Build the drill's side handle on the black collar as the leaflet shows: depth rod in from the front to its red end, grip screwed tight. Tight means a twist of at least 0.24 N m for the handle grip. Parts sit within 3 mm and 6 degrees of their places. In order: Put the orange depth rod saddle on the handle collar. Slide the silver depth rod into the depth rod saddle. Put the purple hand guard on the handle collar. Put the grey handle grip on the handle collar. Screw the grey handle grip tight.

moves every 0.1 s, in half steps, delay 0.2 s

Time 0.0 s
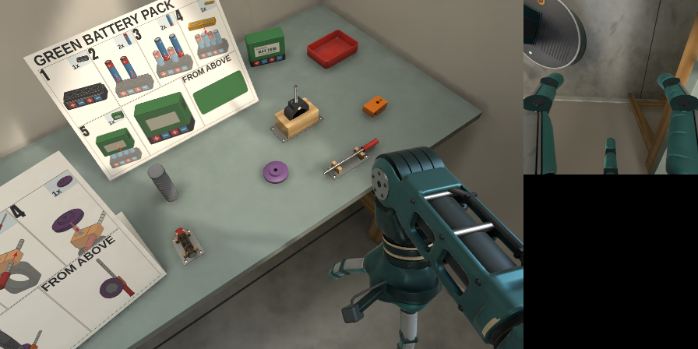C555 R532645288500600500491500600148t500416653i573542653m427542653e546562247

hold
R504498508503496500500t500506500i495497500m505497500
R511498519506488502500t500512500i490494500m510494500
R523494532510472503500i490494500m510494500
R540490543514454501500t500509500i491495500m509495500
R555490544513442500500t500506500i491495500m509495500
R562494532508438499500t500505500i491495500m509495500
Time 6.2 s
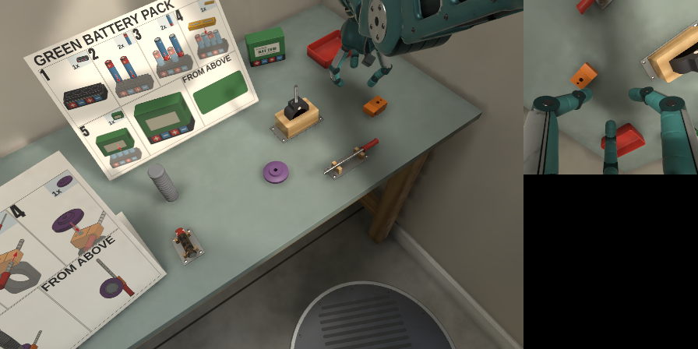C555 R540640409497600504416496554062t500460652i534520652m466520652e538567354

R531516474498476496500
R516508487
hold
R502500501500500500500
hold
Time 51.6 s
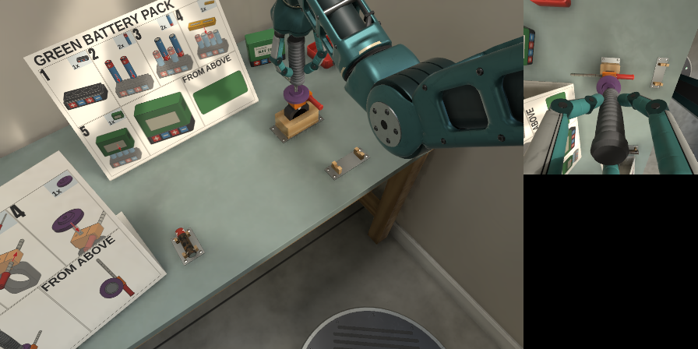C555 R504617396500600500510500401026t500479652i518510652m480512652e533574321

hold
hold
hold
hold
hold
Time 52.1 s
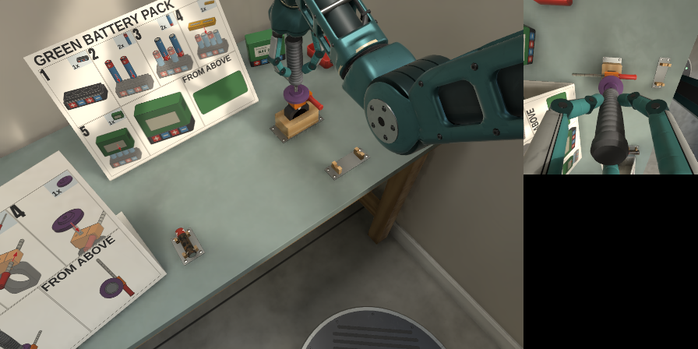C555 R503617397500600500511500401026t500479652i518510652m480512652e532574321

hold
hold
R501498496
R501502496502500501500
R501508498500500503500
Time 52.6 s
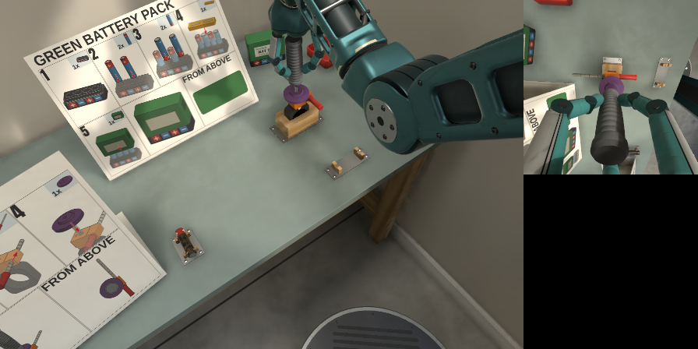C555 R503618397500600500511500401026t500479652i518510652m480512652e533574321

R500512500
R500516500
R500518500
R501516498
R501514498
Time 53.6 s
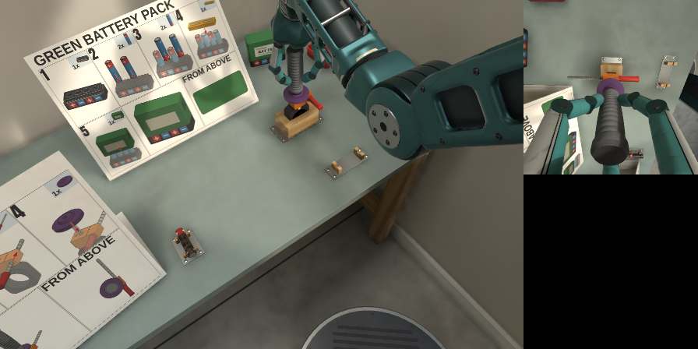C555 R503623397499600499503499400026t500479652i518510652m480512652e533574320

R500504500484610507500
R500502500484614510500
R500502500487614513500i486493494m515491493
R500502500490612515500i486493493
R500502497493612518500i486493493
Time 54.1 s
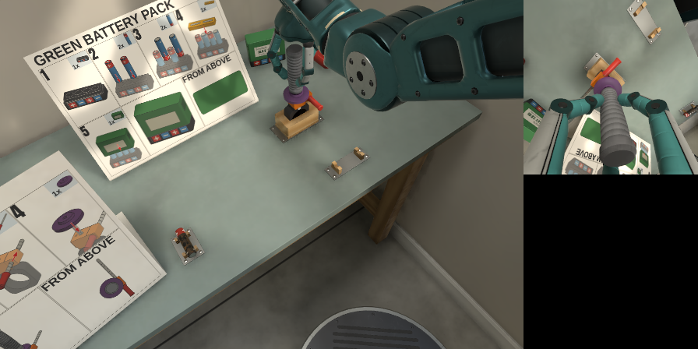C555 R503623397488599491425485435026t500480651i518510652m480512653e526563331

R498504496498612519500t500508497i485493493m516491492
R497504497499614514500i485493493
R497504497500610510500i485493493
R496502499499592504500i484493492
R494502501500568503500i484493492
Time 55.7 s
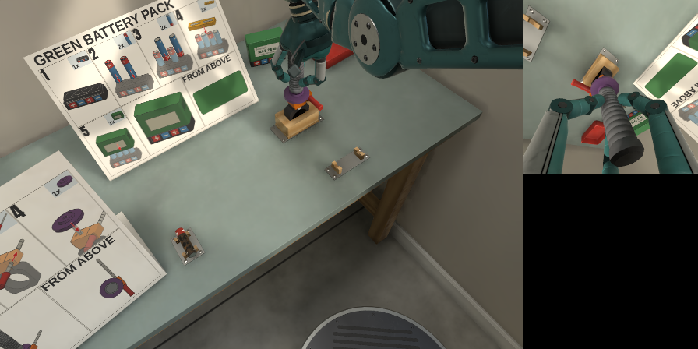C555 R503623396481596521437472572027t500480651i519511653m479512653e528558336

R499502504502432501500t500498500i502501500m498501500
R500502503502412501500t500494500i506503499m496503499
R500500503502404501500t500491501i508504499m495503499
R500502503500402500500t500492501i506503499m497502499
R499502504500402500500t500496501
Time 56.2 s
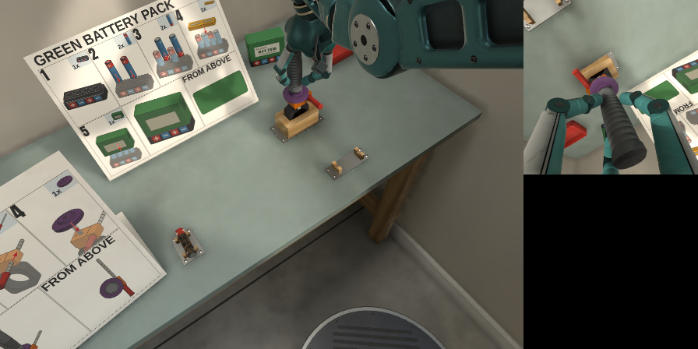C555 R503624397472596510411471534034t500476651i522513653m476514653e529559336

R497504503500402500500t500499501
R499504502501402498500
R499502502503402500500
R499502502502404501500
R499502502500406500500
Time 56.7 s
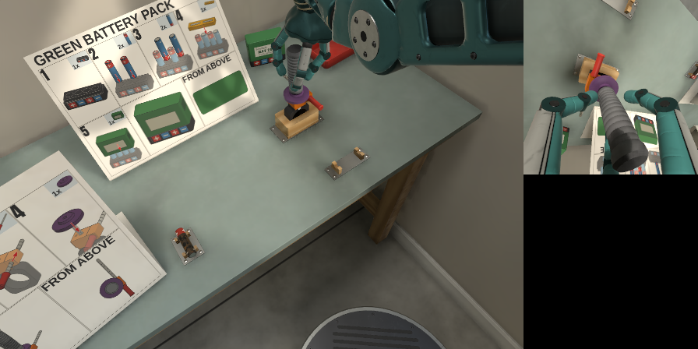C555 R503625397475596484418470451046t500469652i527516652m473516652e528558336

R499500502500420500500
R499500502500440500500
R500500500502468501500
R500500500
hold
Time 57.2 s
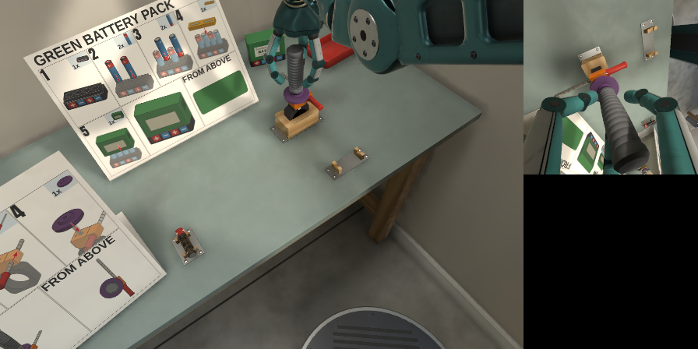C555 R503625397493595471475470408046t500469652i528516652m473516652e528558337

hold
Rt500503500i498499500m502499500
Rt500505500i496498500m504498500
Rt500505500
Rt500505500i496498500m504498500
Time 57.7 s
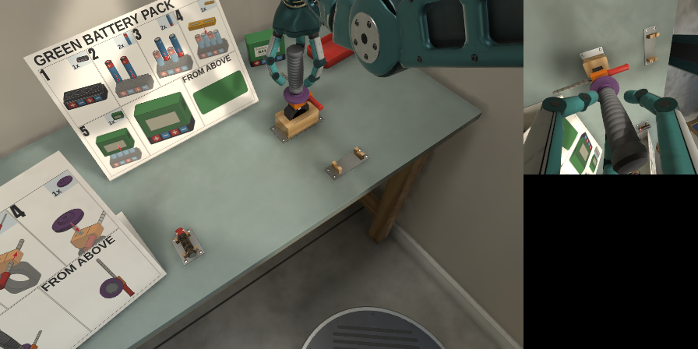C555 R503625397493596472479471407044t500470652i527516652m474515652e529558336

Rt500505500i496498500m504498500
Rt500505500i496498500m504498500
Rt500505500i496498500m504498500
Rt500499500i496498500m504498500
R498500499500504500500t500501500i499499500m501500500
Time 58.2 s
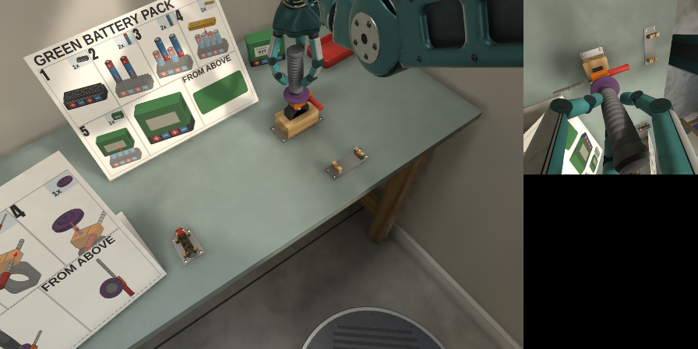C555 R503625397493596472479471407031t500478653i522512652m479512652e529558336

R500500497500524500500t500512494i486492493m513492493
R503500497498550499500t500523488i474485484m525485484
R503500497498580499500t500529483i466480475m533481475
R501500498500600500500i467481476m532481476
R503498497500610500500t500527485
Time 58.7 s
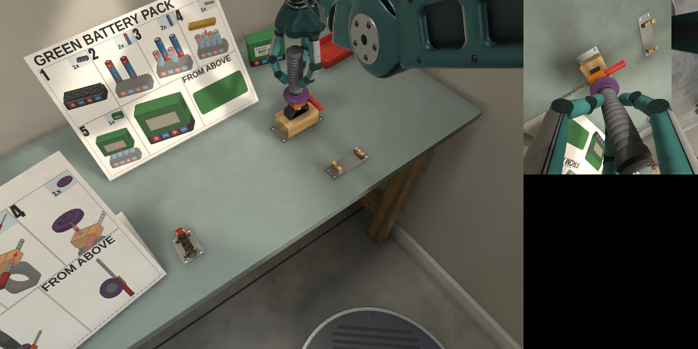C555 R503625397487596474456470415026t500480652i519511652m481511652e529559336

R501498496500612500500
R501498496500612500500
R498498496500610500500
R497498497499610502500
R497498497499610502500
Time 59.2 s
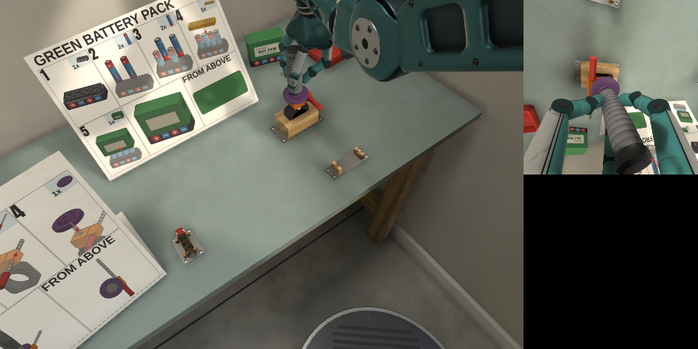C555 R503625396471596498405471492025t500481651i519511652m481511651e529559335

R497498497499612502500
R496498499499612502500
R497498500499612502500
R499498502500612500500
R499498502502612501500
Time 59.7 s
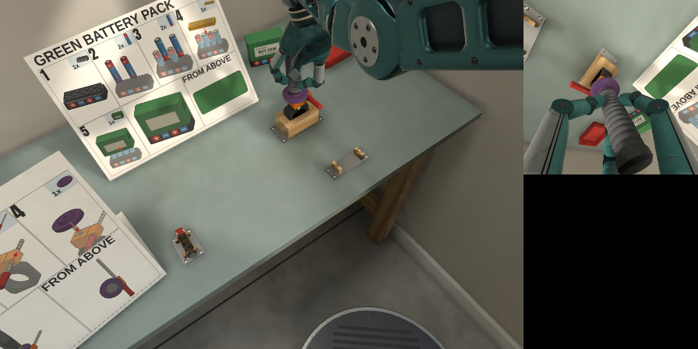C555 R503625396483596524444471577025t500481651i519511652m481511651e528559336

R496498502502612501500
R497498503502612501500
R499498502502612501500
R500500503502612501500
R500500503502612501500t500525486
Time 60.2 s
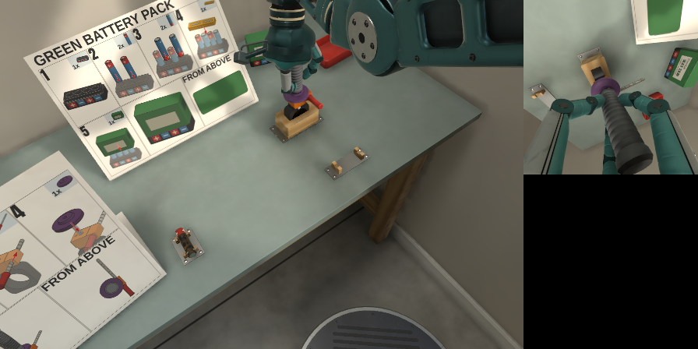C555 R502625396512596527537470588025t500481651i519511652m481511651e528558336

R500500503502612501500
R500500503502612501500
R502500504502610501500
R503498503500608500500
R502500501500590500500
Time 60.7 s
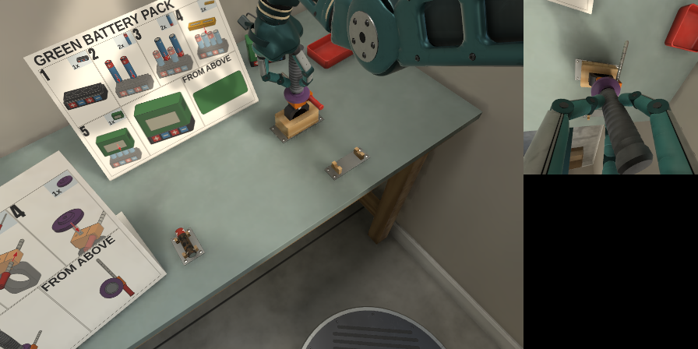C555 R502625397529596504595471513025t500481651i519511652m481511651e528558336

R500500500501568498500
R501500498501538498500
hold
hold
hold
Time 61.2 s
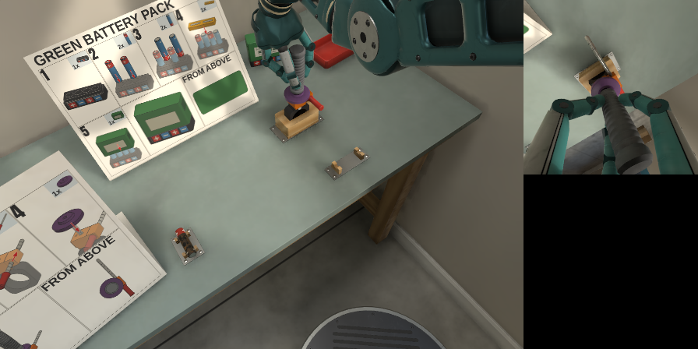C555 R502625397526596487585471456025t500481651i519511652m481511651e528558336

hold
R500500500500498500500t500513494i481490490m518490490
R500500500500492500500t500499500i499500500m501500500
R501500498500474500500i501500500m499500500
R501500498500452500500t500499500i501501500m499501500
R500500497498422499500t500499500i501501500m499501500
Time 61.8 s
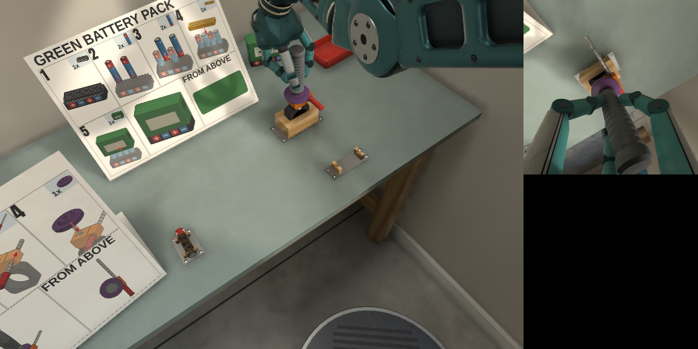C555 R502625397526596488586471458026t500481651i520511652m481511652e528558336

R501500496498400499500t500498500i502501500m499501500
R501498496500390500500t500491500i506504500m494503500
R501498496500388500500t500489500
R503498497500390500500t500492501i504502500
R503498497500388500500t500497501
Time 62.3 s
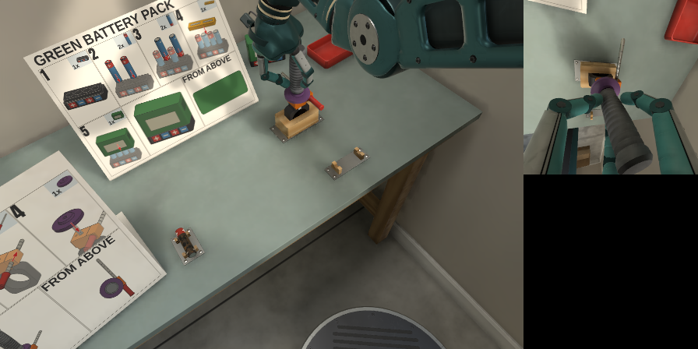C555 R503625396528596509592470526034t500476652i523513652m477513652e528559336

R503500500498388499500
R503500500498390499500
R503500500498390499500
R503500500500388500500
R502498501500388500500
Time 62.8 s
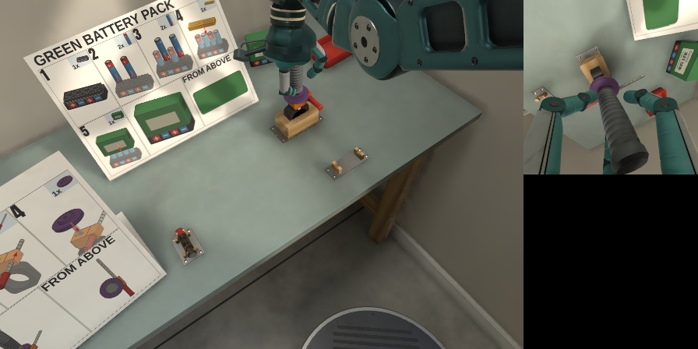C555 R503625396508595529525470592046t500468653i527516652m473516652e529559336

R503498500498388499500
R502498501498388499500
R500500503500388500500
R500500503500388500500
R502500501501388498500
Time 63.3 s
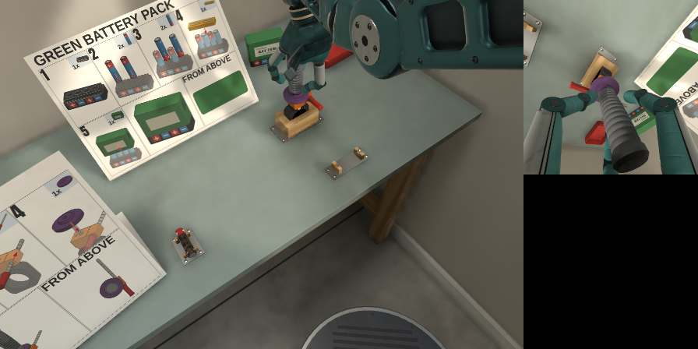C555 R503625396479596521434471570046t500469653i527516652m473516652e529559336

R499498502501390498500
R499500502500390500500
R497500503500388500500
R497500503501388498500
R497500503503388500500
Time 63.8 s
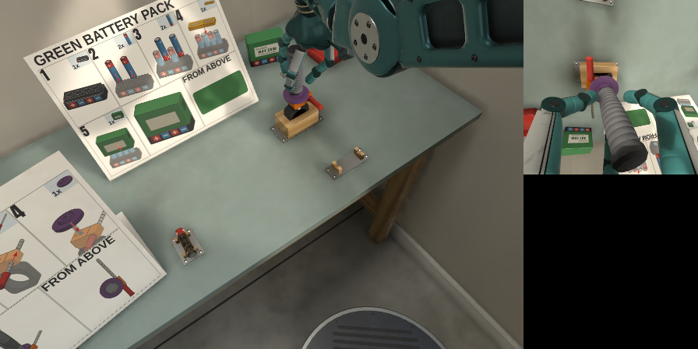C555 R503625397471595493407470480046t500469653i527516652m473516652e529558336

R499500502502392501500
R499500502500410500500
R499500502500432500500
R500500500500462500500
hold
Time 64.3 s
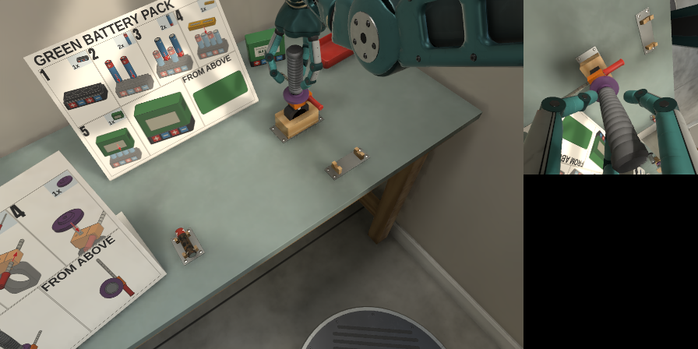C555 R503625397489596472464470412046t500469653i527516652m473516652e528558336

R500500500
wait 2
Rt500503500i498499500m502499500
Rt500505500i496498500m504498500
Rt500505500
Rt500505500i496498500m504498500
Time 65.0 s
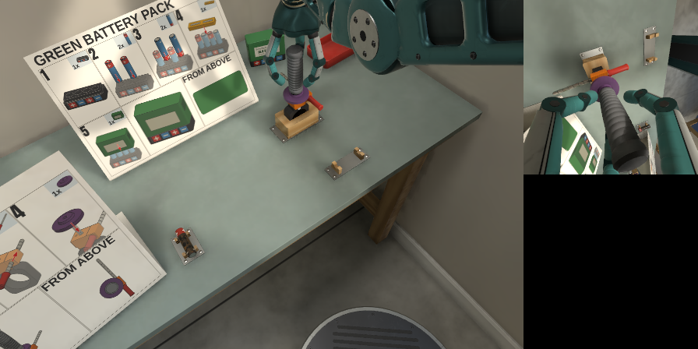C555 R503625397494596471479471407045t500469653i527515652m473516652e528558337

Rt500505500i496498500m504498500
Rt500505500i496498500m504498500
Rt500505500i496498500m504498500
Rt500500499i496498500m504498500
R501500498500504500500t500502500i499499500m501500500
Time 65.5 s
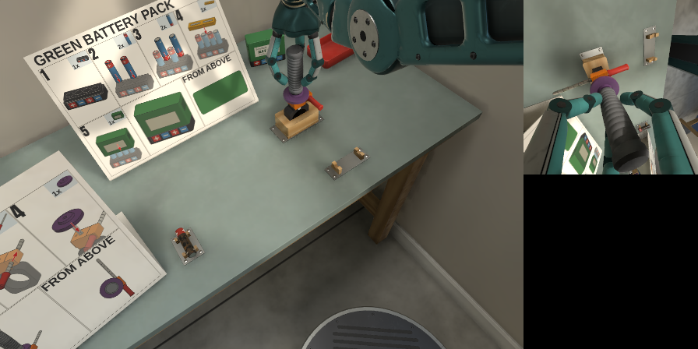C555 R503625397494596471479470407032t500477653i521512652m479512652e528558337

R501500498500524500500t500512495i486492493m513492494
R501500498500550500500t500523489i474485483m525485484
R501500498500580500500t500529483i466480474m533481475
R501500496500600500500i467481476
R501498496500610500500
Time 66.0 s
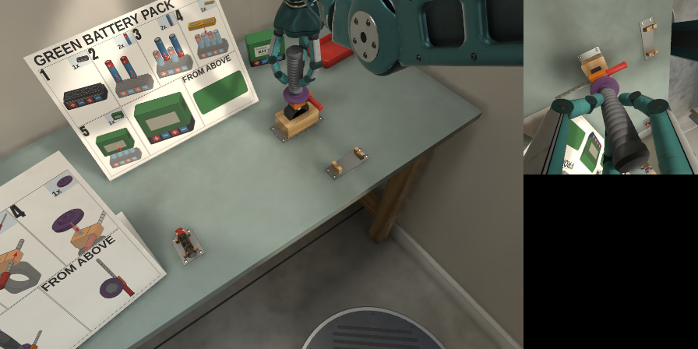C555 R503625397489596473462471412027t500479652i519511652m481511652e528558336

R501498496500612500500t500526485m532481477
R500498497500612500500
R498498496499612502500
R498498496499612502500
R498498496499612502500
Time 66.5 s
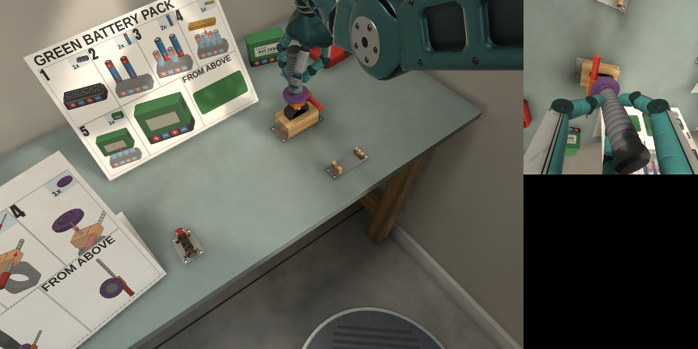C555 R503625397471596495406471482025t500480651i519511652m481511651e529559336

R497498497499612502500
R496498499499612502500
R496498499499610502500
R496498502500610500500
R497498503500612500500
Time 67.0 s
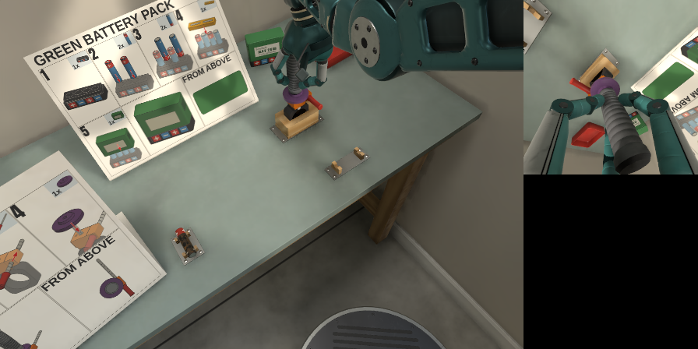C555 R503625396481596522436471571025t500481651i519511652m481511651e528559336

R497500503502612501500
R497500503502612501500
R499500504502612501500
R500500503502612501500
R500500503502612501500
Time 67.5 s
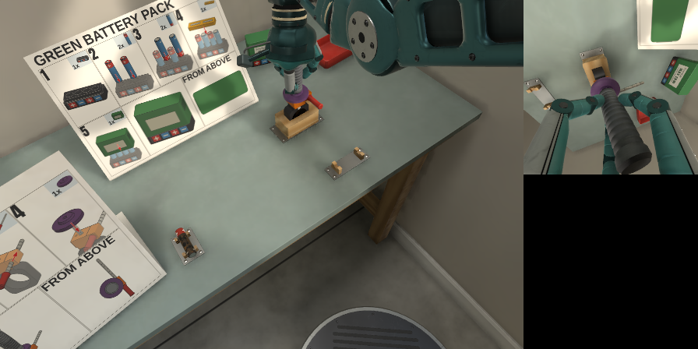C555 R502625396509596528527471592025t500481651i519511652m481511651e528558336

R500500503502612501500
R500500503502612501500
R502500504502612501500
R502500504501608498500
R503500503501592498500
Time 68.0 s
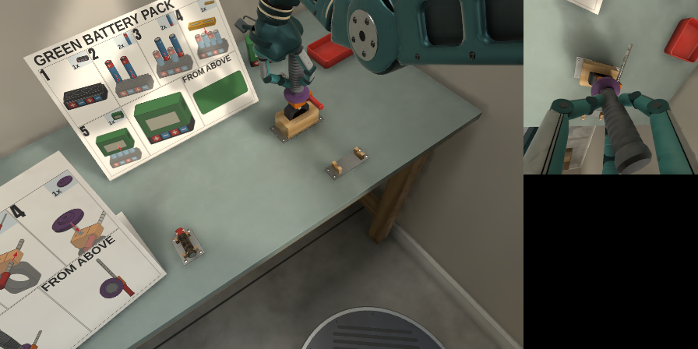C555 R502625397528596507593471523025t500481651i519511652m481511651e528558337

R502500501502568501500t500525487i466481476m533482476
R500500500502538501500
R501500498
hold
hold
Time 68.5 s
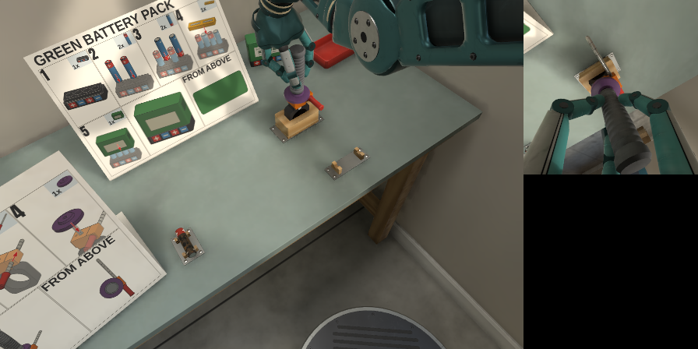C555 R502625397525596487585471456025t500481651i519511652m481511651e529558336

R501500498500496497500t500519490i473485483m526486483
R501500498500490497500t500507497i490495496m510495496
R501500498500474500500t500499500i500500501m500500501
R500500497500452500500t500499500i501500500m499500500
R501500496498424499500t500498500i501501500m499501500
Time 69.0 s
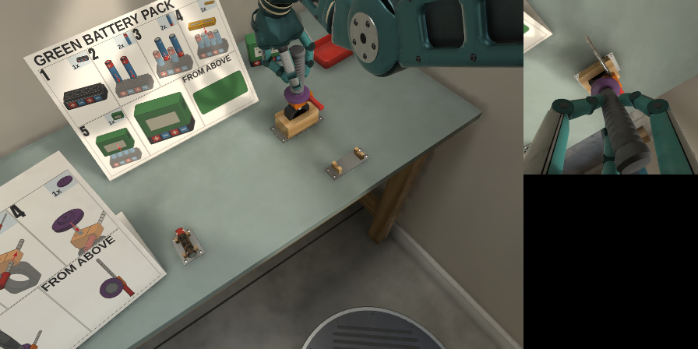C555 R503625397527596488586471458026t500481651i519511652m481511652e528558336

R502500494498400499500t500498500i501501499m499501499
R501500496500390500500t500494500i504503499m496503499
R500500497500388500500t500491500i506504500m493504500
R501500498500388500500i505503500m494503500
R504498498500388500500m497502501
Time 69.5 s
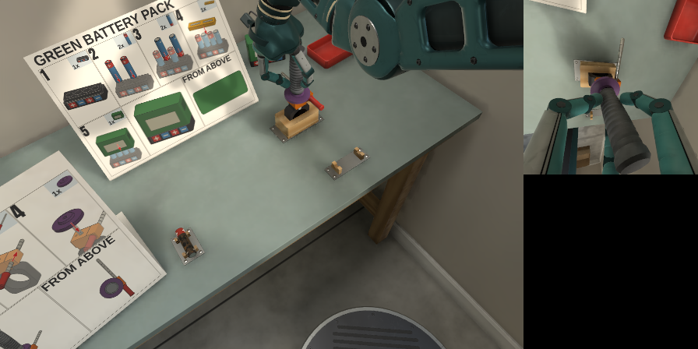C555 R503625396528595509592470526033t500476652i522513652m478513652e529559336

R504500498498388499500
R503500500498388499500
R501498498498390499500
R503498500498390499500
R502500501500388500500
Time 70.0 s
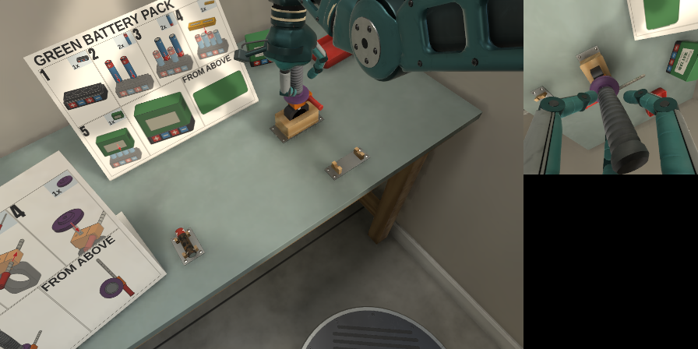C555 R503625396507595529525470592046t500468652i527516652m473516653e529559336

R502498501500388500500
R502498501498388499500
R500498503498390499500
R500500503500390500500
R499500502500388500500
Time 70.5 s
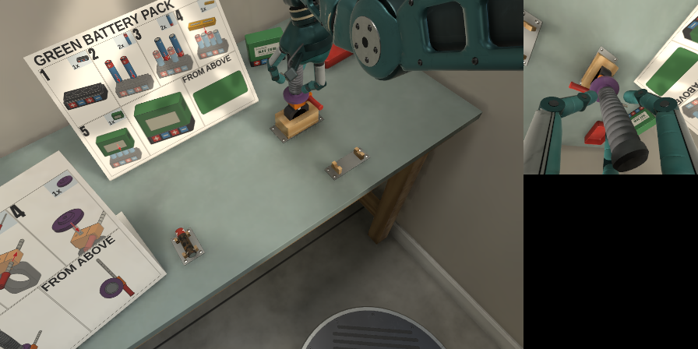C555 R503625396479596521434470569046t500468652i527516652m473516653e529559336

R499500502501388498500
R499498502501388498500
R499500502500388500500
R499500502500390500500
R499500502502390501500
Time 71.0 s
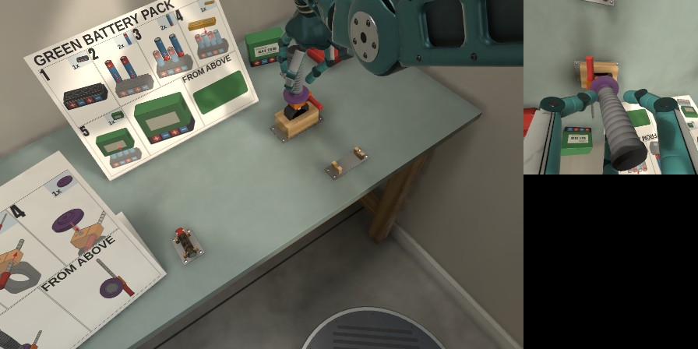C555 R503625397471596493407471479046t500468652i527516652m473516653e528558336

R499502502502392501500
R499502502502408501500
R499500502503432500500
R500500500501464498500
R498500499500488500500
